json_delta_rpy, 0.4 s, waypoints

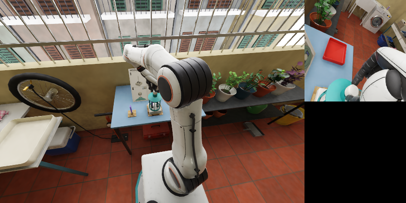R 556 42 1113, 0 1 -100, -33 -94 -1, 12, tips 22 43 176, 22 90 177, 10 63 90, -14 59 81, -31 59 73. Base. Head -9 49. Camera 19 146 1615, 65 -10 -75, -15 -99 0

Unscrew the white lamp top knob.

{"arm": {"position": {"x": -0.7, "y": 1.5, "z": -0.6}, "rotation": {"roll": -0.5, "pitch": 0.0, "yaw": 49.7}, "grip": 0.00, "thumb": {"thumb_x": 0.2, "thumb_y": 12.9, "thumb_z": -3.7}, "index": {"index_x": 2.0, "index_y": -11.3, "index_z": -2.8}, "middle": {"middle_x": 0.0, "middle_y": 1.5, "middle_z": -1.0}, "ring": {"ring_x": -1.0, "ring_y": 1.8, "ring_z": -1.5}, "little": {"little_x": 0.2, "little_y": 0.7, "little_z": -1.4}}, "head": {"pan": -0.1, "tilt": 0.0}}
